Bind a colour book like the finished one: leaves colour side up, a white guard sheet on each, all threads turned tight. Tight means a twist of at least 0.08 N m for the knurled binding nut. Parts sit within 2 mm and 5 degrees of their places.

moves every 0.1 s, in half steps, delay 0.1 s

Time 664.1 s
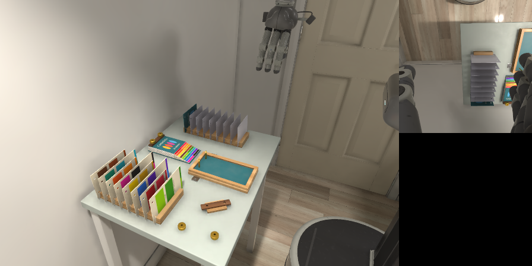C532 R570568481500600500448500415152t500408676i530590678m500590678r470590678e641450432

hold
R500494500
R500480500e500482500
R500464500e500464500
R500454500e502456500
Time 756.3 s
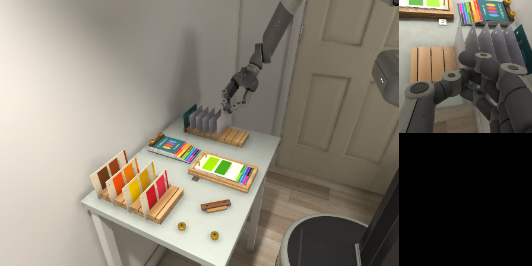C532 R532621495446569451422483561000t500495673i530498673m500513678r470500673e604486495

R501454492494504499500i500499500
R502476474486514495500
R500498458477524492500i500499500
R503510446469530491500i500499500m500481492
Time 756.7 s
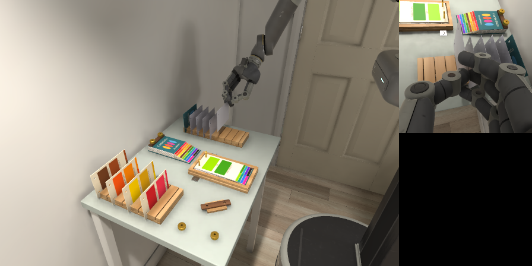C532 R533613491444567450427489567000t500495673i530497673m500513679r470499673e605480492

R505516439463532489500e495514507
R505520439461534487500
R505520441461534487500
R507520441461532487500
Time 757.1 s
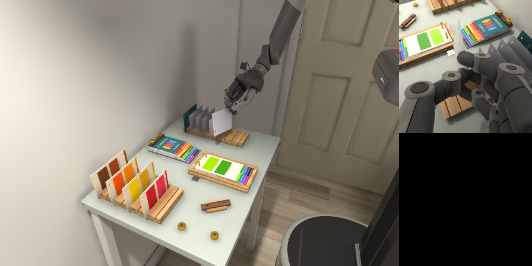C532 R533616478437558448446516583000t500495673i530497673m500512679r470499673e604484494

R505518441461530485500
R505518443461530485500
R505518443459530488500
R507518445459530488500
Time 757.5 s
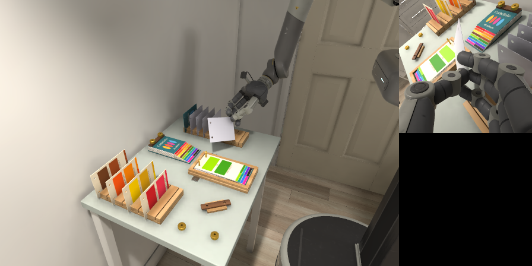C532 R534620465430549447470547583000t500495673i530497673m500512679r470499673e604491497

R505516445459530486500
R503514446459530486500
R505514445459528486500
R505512445459528486500t500511495m500480491r500499500
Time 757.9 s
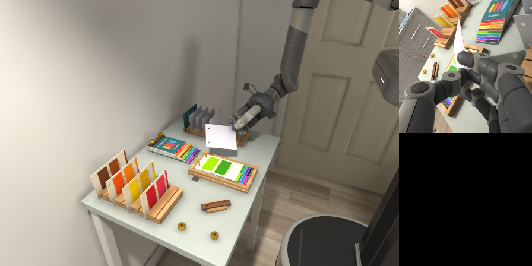C532 R535624453423540450495574568000t500495673i530497673m500512679r470499673e603500500

R505510445459530486500
R503508446459530486500
R503508446461530485500
R503508446461530485500
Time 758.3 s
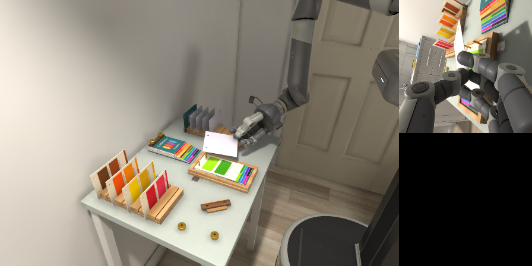C532 R535626443417534456514589543000t500494674i530497673m500512678r470498673e602508502

R503508447463530485500
R502506454467526487500
R501508462475520488500
R500514472483514491500
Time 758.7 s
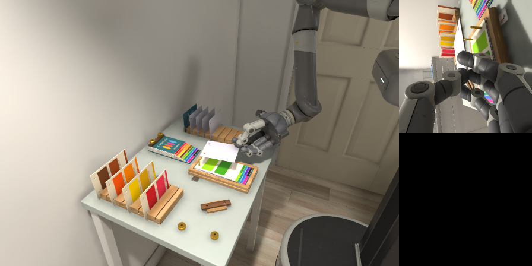C532 R536627431412533466531594509000t500494674i530497673m500512678r470498673e600520502

R501512484490510495500i500499500m500479491
hold
R500500500
hold
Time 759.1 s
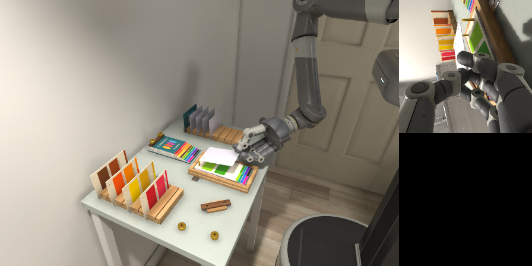C532 R536629428411534469535594501000t500494674i530496673m500512679r470498673e600523502

hold
R492500505502500498500
R485502507502502498500
R483504508502504498500m500478490
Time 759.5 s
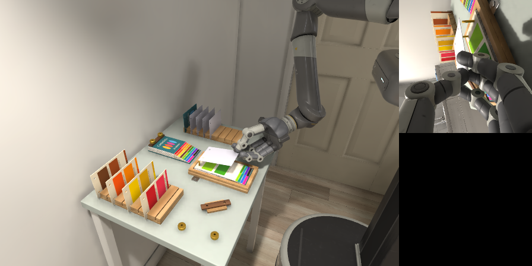C532 R534629428411534470536593502000t500494674i530496673m500512679r470498673e599522502

R487506507504504498500
R492508505
R496510502
R498512500
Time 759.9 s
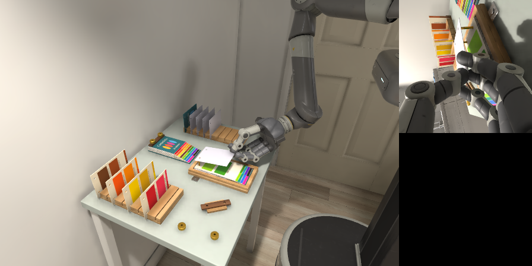C532 R532631430411536472537593502000t500494674i530496673m500512679r470498673e597522500

R500512500500500498500
R500510500497500494500
R500506500495500490500
R498506500495500490500
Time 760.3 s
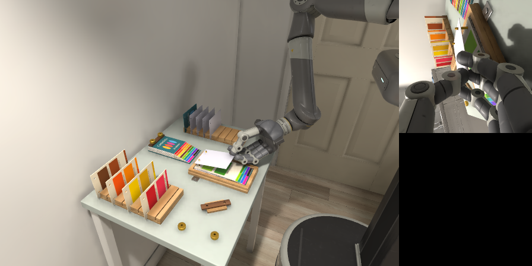C532 R532634430412539471540592500000t500494674i530496673m500512679r470498673e596522499

R496506500495500490500
R496504498495500492500
R498502498497500494500
Rt500511495m500477489e504500502
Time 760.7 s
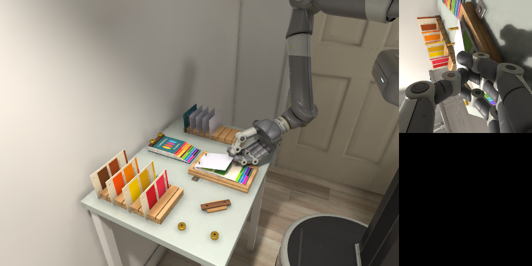C532 R531635429415543470545589498000t500494674i530496673m500512679r470498673e594519498

hold
hold
hold
R500500500t500509497m500483492
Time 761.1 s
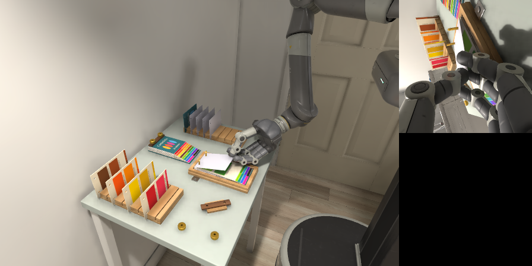C532 R531635429415543470546589498000t500494674i530496673m500512679r470498673e595519498

Rt500503499m500494498
Rt500499500i500501500m500501500r500501500
Rt500498500i500503500m500502500r500502500
Rt500496499i500504500m500503499r500504500
Rt500495499i500505500m500503499r500505500
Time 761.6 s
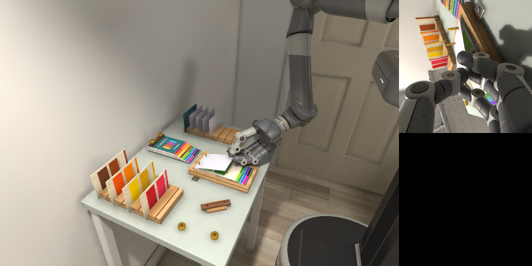C532 R531635430415543470546589498000t500493675i530497673m500514679r470498673e595519498

Rt500493501i500511503r500510503
Ri500512504m500500499r500510504
Ri500511504r500509504
R508500495t500497501i500507502r500506502
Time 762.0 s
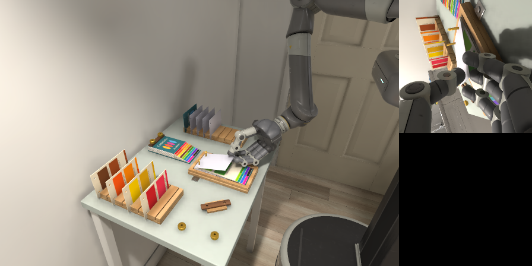C532 R531635430415543470546589498006t500486675i530508676m500516678r470509676e595519498

R517500490i500504501r500504501
R527500488m500499501
R533498487
R529490489
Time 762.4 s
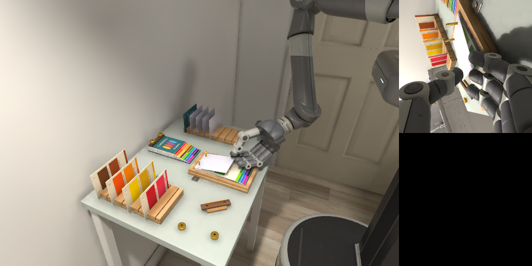C532 R535635427415543470546589498008t500484675i530513678m500515678r470513678e596521499

R519482492500498502500m500499500
R494474497507490505500
R464472503513482509500
R438472505521472512500i500501500
